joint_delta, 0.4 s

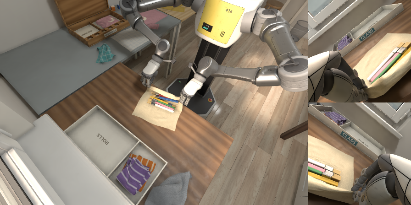R joints 69 52 -91 126 22 -78 103, 605 -114 63, 12 0 -99, 99 0 12, 0, tips 18 48 132, 26 59 135, 6 58 134, -12 54 131. L joints 84 52 -112 132 21 -76 121, 566 107 62, 12 0 -99, -99 0 -12, 0, tips 17 -42 136, 25 -55 136, 7 -52 136, -12 -51 131. Torso joints 679. Base. Camera 1082 261 774, -46 -31 -83, -63 77 6

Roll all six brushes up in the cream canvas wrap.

R451498465536341446550500t501517492i497485494m500496498r500500500 L452472471523363394551500t504469487i496518492m499509496r500500500 B500500500
